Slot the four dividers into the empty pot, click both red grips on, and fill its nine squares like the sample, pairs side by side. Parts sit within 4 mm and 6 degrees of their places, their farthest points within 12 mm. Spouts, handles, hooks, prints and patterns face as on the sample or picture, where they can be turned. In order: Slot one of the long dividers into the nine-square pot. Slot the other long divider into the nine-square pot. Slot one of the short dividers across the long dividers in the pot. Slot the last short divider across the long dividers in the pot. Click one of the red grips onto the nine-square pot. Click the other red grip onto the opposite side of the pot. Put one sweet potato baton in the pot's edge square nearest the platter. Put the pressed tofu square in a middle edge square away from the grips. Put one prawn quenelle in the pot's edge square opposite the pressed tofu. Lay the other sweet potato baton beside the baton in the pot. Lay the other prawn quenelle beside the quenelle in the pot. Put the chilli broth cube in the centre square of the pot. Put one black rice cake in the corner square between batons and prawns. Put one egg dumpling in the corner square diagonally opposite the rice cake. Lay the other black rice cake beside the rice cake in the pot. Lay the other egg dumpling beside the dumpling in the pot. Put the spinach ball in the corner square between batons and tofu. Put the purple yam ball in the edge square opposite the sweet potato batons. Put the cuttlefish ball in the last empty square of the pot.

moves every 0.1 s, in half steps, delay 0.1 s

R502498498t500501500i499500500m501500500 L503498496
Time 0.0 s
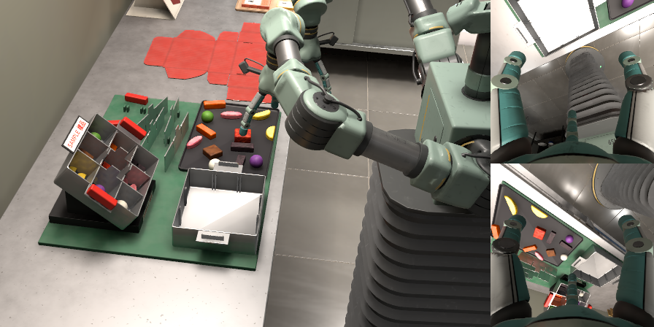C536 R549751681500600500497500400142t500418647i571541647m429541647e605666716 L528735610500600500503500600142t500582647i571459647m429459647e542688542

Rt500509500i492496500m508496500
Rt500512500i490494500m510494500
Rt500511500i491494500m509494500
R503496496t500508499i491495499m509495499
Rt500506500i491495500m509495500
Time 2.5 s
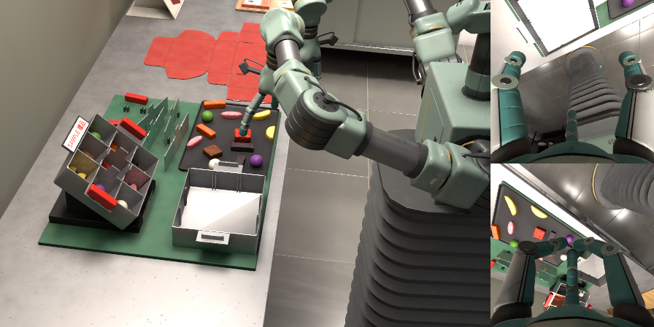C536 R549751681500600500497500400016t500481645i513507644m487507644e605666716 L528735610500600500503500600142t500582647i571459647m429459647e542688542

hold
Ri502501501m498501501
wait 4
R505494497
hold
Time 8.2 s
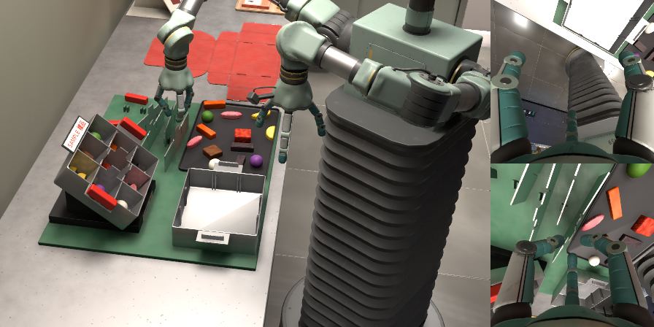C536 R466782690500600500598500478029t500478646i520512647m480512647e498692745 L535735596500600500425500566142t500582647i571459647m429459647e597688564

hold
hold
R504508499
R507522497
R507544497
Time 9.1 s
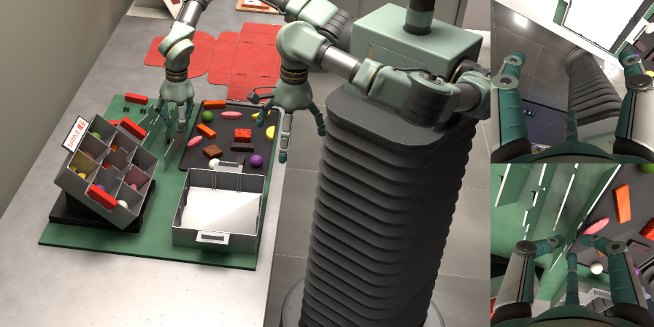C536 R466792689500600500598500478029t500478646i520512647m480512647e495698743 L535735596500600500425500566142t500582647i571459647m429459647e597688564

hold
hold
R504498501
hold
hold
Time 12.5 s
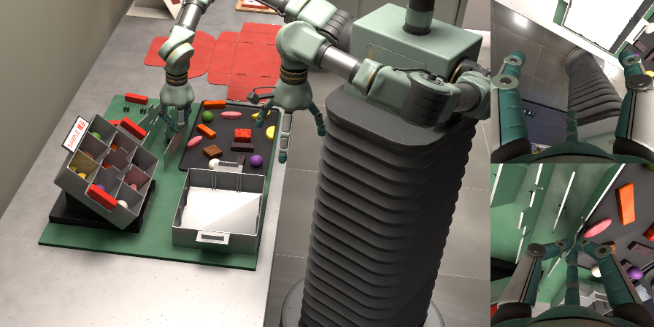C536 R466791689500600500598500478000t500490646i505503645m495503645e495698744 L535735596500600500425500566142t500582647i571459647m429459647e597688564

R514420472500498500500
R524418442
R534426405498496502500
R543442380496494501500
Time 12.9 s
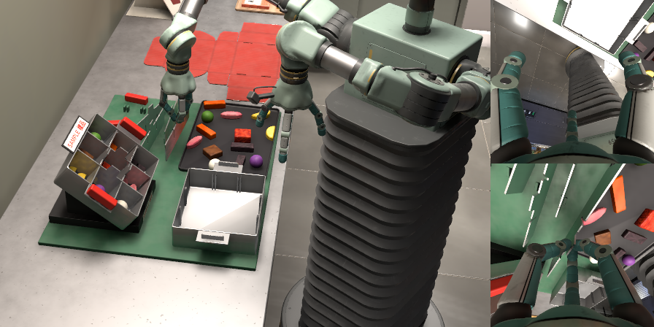C536 R468780682500600499598500479000t500490646i505503645m495503645e496690740 L535735597500600500425500566142t500582647i571459647m429459647e597688564

R549454363496494501500
R553462356496494501500
R553466354494494501500
R555468354494494499500
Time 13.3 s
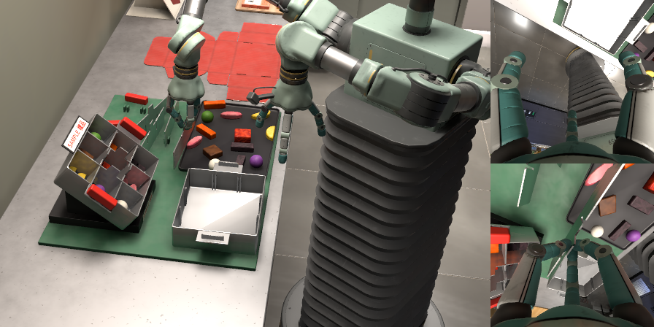C536 R475774660499600498598501482000t500490646i505503645m495503645e492682722 L535735596500600500425500566142t500582647i571459647m429459647e597688564

R553470354494494499500e488476371
R553470354494494501500e493482368
R553476352494494501500
R553482354494494501500
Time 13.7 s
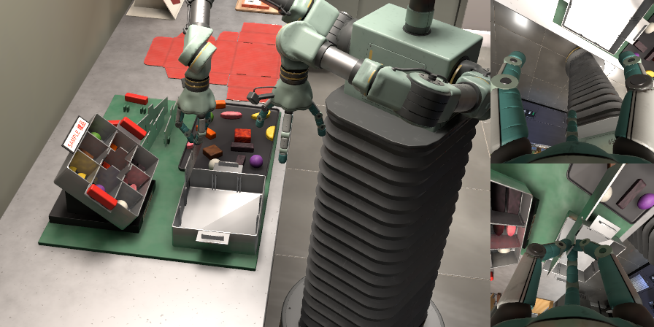C536 R483770637499600495599500486000t500490646i505503645m495503645e491678702 L535735596500600500425500566142t500582647i571459647m429459647e597688565

R548498367494494501500
R542512388
R530524423
R520526455
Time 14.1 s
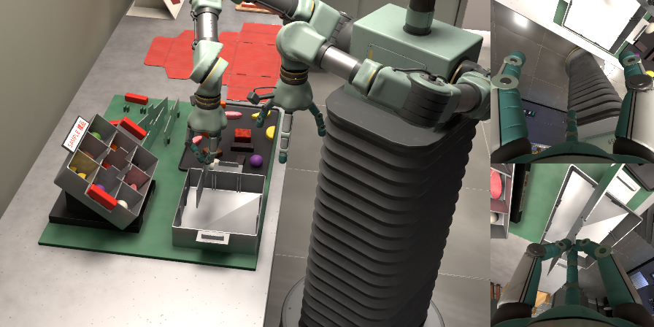C536 R490771618499600493599500488000t500490646i505503645m495503645e493678684 L535735596500600500425500566142t500582647i571459647m429459647e596688565

R510518480
R505508495498498500500
hold
R502498500
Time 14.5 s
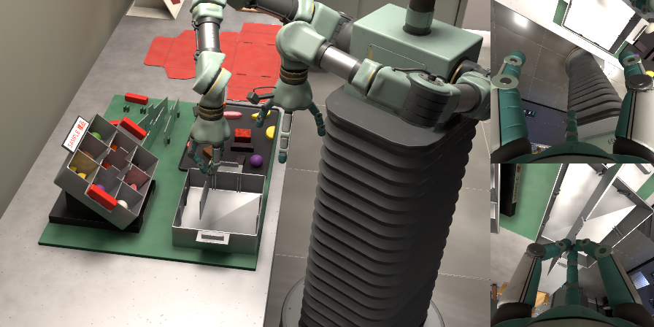C536 R491774616499600492599500489000t500490646i505503645m495503645e492679682 L535735597500600500425500566142t500582647i571459647m429459647e596688565

hold
hold
R504496501
hold
hold
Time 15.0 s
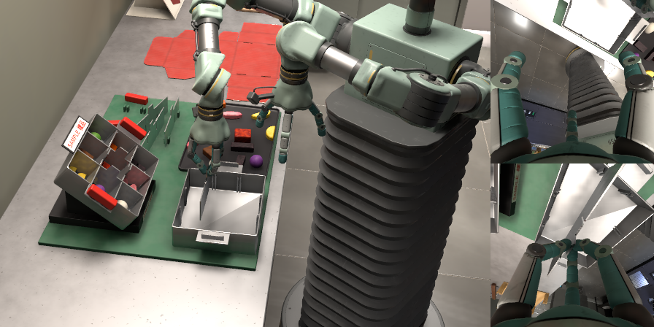C536 R491774616500600492599500489000t500490646i505503645m495503645e492679682 L535735596500600500425500566142t500582647i571459647m429459647e596688565

R505500497499500504500e496512491
R508506493501500504500e495518487
R507512495501500504500e490524488
R507516497e489526492
R505514503
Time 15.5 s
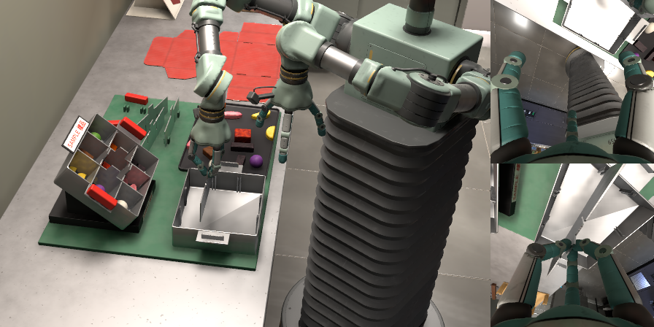C536 R491776615498600493599501489000t500490646i505503645m495503645e491682681 L535735596500600500425500566142t500582647i571459647m429459647e596688565

R504510509
R504504509502500500500
R504502509
R505504503506500499500
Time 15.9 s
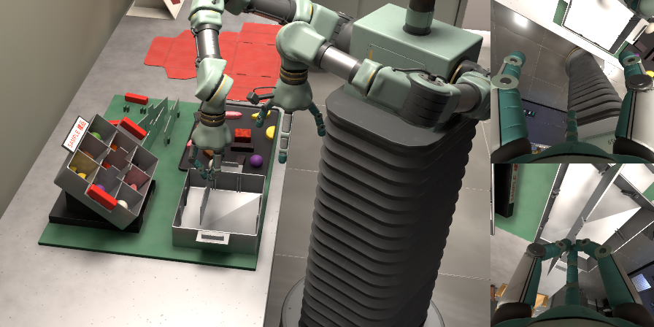C536 R491778616497600493599502489000t500490646i505503645m495503645e490683681 L535735596500600500425500566142t500582647i571459647m429459647e596688565

R504508499508500500500
R503510495510500500500e500518469
R504512493510500500500e498524471
R502516492e495528474
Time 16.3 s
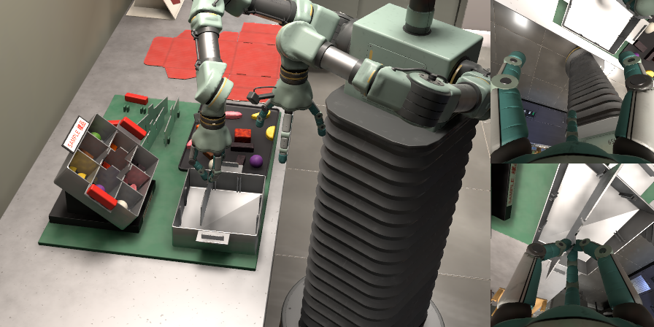C536 R491780615498600497599502489000t500490646i505503645m495503645e491685678 L535735596500600500425500566142t500582647i571459647m429459647e596688565

R502522492e492534478
R501530494e490538480
R503536496502500500500e490540481
R502540498
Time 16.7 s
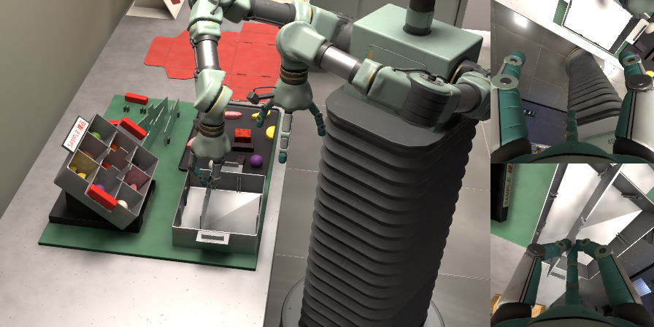C536 R491784614498600500599502489000t500490646i505503645m495503645e489690675 L535735596500600500425500566142t500582647i571459647m429459647e596688565

R504540503
R504526503498500500500
hold
R504502503
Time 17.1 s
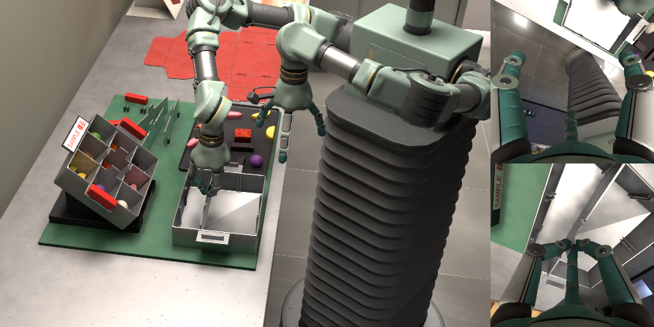C536 R491790614498600500599502489000t500490646i505503645m495503645e488693675 L535735596500600500425500566142t500582647i571459647m429459647e596688565

hold
hold
hold
hold
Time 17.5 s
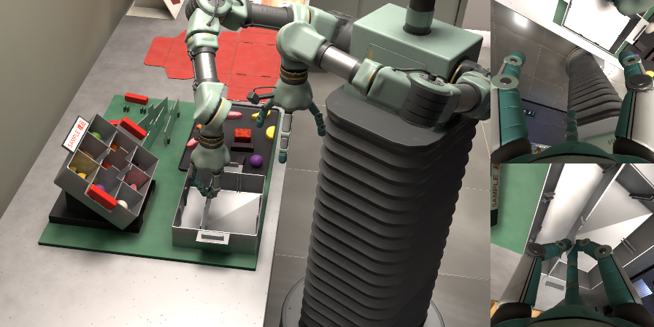C536 R491791614498600499599501489000t500490646i505503645m495503645e488694675 L535735596500600500425500566142t500582647i571459647m429459647e596688565

R504502501e502508492 L504504501e498510502
R504510501e502516492 L504514501e498518502
R504516501e502522492 L504518501e498524502
Re501520494 L504514501
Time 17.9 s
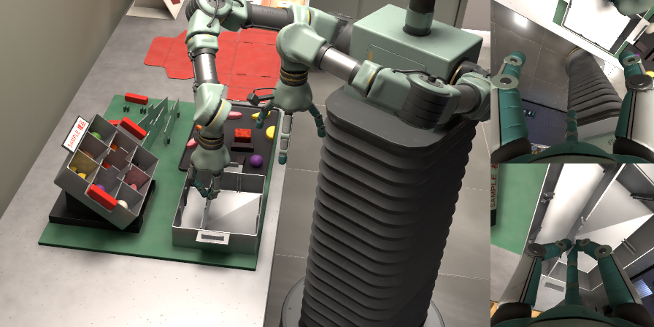C536 R491792614498600499599501489000t500490646i505503645m495503645e488694674 L535736596500600500425500566142t500582647i571459647m429459647e596689565

hold
hold
R504498503
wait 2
Rt500511494i486492490m514492490
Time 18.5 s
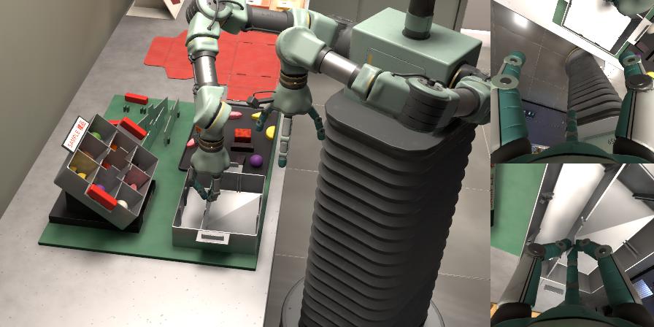C536 R491793614498600499599502489000t500490646i505504645m495503645e488696675 L535738596500600500425500566142t500582647i571459647m429459647e596691565

Rt500499500i499500500m501500500
Rt500499500i501501500m499501500
Rt500498500i502501500m498501500
R502500500t500497499i503501499m497501499
Rt500492500i508504500m492504500
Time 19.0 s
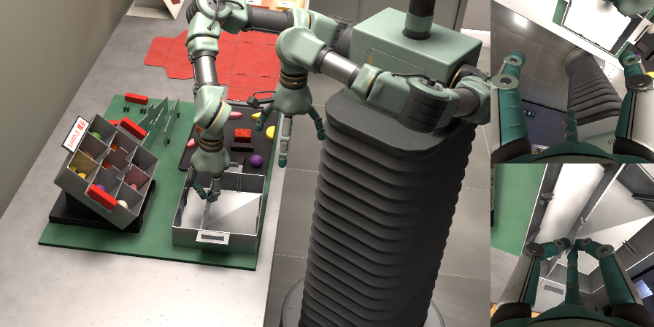C536 R491794615499600500599501489005t500487646i508505646m492505646e488696675 L535738596500600500425500566142t500582647i571459647m429459647e596691565

Rt500488500i512506500m488506500
Rt500493501i510505501
Rm494503501
hold
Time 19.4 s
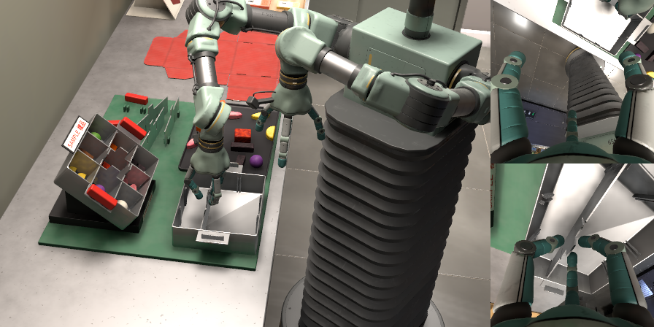C536 R491794615498600500599501489027t500477646i518511646m481511646e488696675 L535738596500600500425500566142t500582647i571459647m429459647e596691565

hold
hold
hold
hold
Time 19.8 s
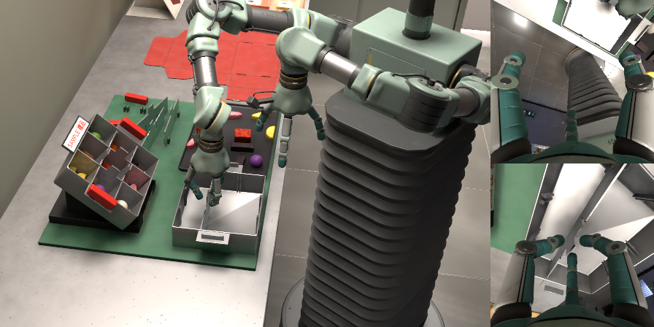C536 R491794615498600499599501489028t500478647i519511646m480511647e488696674 L535738596500600500425500566142t500582647i571459647m429459647e596691565

R504492501
R504484501
R504468501
R504448501
